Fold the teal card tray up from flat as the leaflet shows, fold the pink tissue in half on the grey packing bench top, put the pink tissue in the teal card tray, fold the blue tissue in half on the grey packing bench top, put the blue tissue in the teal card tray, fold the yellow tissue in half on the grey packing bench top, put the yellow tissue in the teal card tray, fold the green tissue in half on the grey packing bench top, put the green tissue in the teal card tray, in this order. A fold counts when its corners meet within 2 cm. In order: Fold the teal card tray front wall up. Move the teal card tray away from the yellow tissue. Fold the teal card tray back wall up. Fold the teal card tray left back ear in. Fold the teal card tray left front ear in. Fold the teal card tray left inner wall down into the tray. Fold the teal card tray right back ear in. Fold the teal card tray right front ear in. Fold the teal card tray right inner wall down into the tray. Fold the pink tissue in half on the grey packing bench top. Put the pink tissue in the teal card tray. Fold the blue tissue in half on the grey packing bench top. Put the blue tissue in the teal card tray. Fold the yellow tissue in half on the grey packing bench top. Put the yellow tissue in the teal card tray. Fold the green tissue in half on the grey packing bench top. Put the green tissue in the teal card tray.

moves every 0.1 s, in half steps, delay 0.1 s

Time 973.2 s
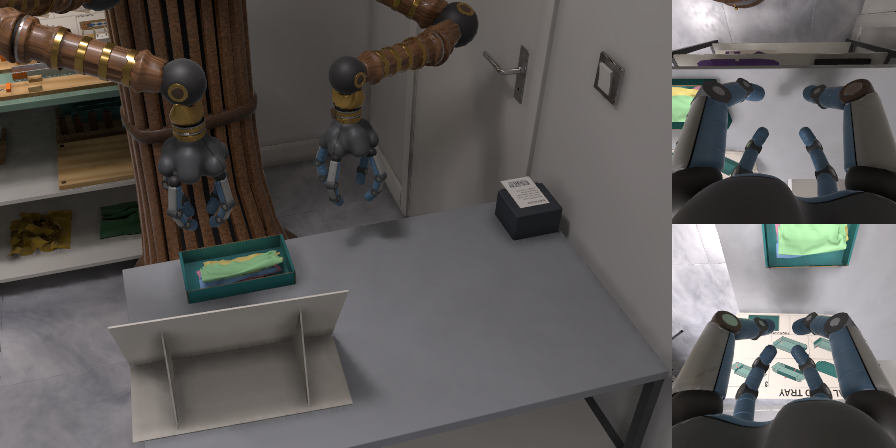C540 R431760563501600497586497448042t500469678i530500677m500530677r471500677e332664585 L503799637502600491550507587080t500550679i550500679m500450679r450500679e569737726

R536478393e567522478 L529500524
R535486391500502500500e573526479
R535492389e583530479
R535496391498502501500e590534482
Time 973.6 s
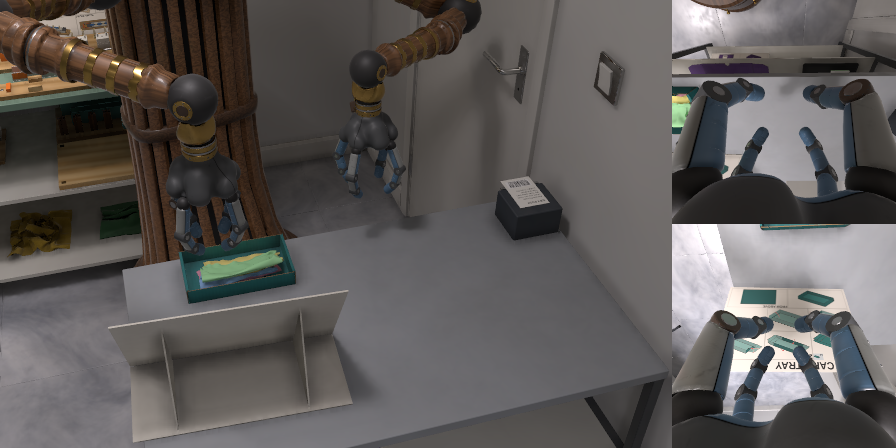C540 R440753536501600499585499447049t500466679i534500678m500534678r465500679e345667581 L514800645502600491550507587080t500550679i550500679m500450679r450500679e572735737

R534502397498502501500e596538485
R532510405e599542488
R527522419497502499500e596546492
R522530426e600546497
